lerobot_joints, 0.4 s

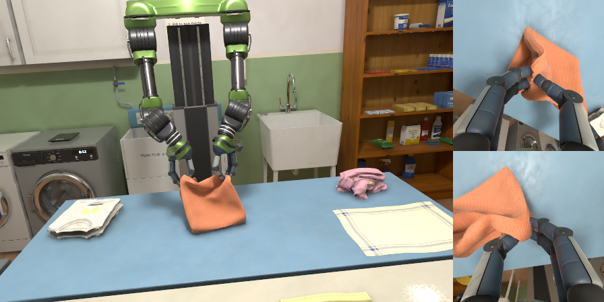R joints -7 19 87 37 -87 110, 613 -96 1001, 10 -1 -100, -19 -98 -1, 0, tips 0 -6 146, 12 5 147, -12 3 147. L joints -11 20 87 28 -74 132, 634 64 1013, 10 -1 -100, 53 -84 6, 2, tips 0 15 144, 12 -3 147, -12 -4 145. Torso joints 768. Base. Camera 1710 -66 1458, -94 12 -31, 14 99 -6
{"right_j1.pos": -6.6, "right_j2.pos": 19.1, "right_j3.pos": 86.7, "right_j4.pos": 36.7, "right_j5.pos": -86.8, "right_j6.pos": 110.0, "right_grip.pos": 0, "right_thumb_x.pos": 0.0, "right_thumb_y.pos": -5.5, "right_thumb_z.pos": 145.9, "right_index_x.pos": 11.5, "right_index_y.pos": 5.5, "right_index_z.pos": 147.2, "right_middle_x.pos": -11.5, "right_middle_y.pos": 3.3, "right_middle_z.pos": 147.5, "left_j1.pos": -11.1, "left_j2.pos": 19.6, "left_j3.pos": 87.3, "left_j4.pos": 28.3, "left_j5.pos": -73.5, "left_j6.pos": 132.0, "left_grip.pos": 1, "left_thumb_x.pos": 0.0, "left_thumb_y.pos": 15.1, "left_thumb_z.pos": 144.3, "left_index_x.pos": 11.5, "left_index_y.pos": -3.1, "left_index_z.pos": 147.4, "left_middle_x.pos": -11.5, "left_middle_y.pos": -4.5, "left_middle_z.pos": 145.4, "t1.pos": 767.6, "forward.pos": 0.0, "left.pos": 0.0, "turn_left.pos": 0.0}

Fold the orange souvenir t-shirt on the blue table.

{"right_j1.pos": -7.0, "right_j2.pos": 16.8, "right_j3.pos": 87.5, "right_j4.pos": 37.9, "right_j5.pos": -88.0, "right_j6.pos": 109.2, "right_grip.pos": 0, "right_thumb_x.pos": 0.0, "right_thumb_y.pos": 23.1, "right_thumb_z.pos": 127.8, "right_index_x.pos": 11.5, "right_index_y.pos": -16.5, "right_index_z.pos": 134.5, "right_middle_x.pos": -11.5, "right_middle_y.pos": -20.4, "right_middle_z.pos": 134.0, "left_j1.pos": -12.1, "left_j2.pos": 15.4, "left_j3.pos": 90.1, "left_j4.pos": 25.4, "left_j5.pos": -70.5, "left_j6.pos": 137.7, "left_grip.pos": 0, "left_thumb_x.pos": 0.0, "left_thumb_y.pos": -9.9, "left_thumb_z.pos": 131.0, "left_index_x.pos": 11.5, "left_index_y.pos": 20.4, "left_index_z.pos": 133.8, "left_middle_x.pos": -11.5, "left_middle_y.pos": 13.4, "left_middle_z.pos": 135.7, "t1.pos": 767.5, "forward.pos": 0.0, "left.pos": 0.0, "turn_left.pos": 0.0}
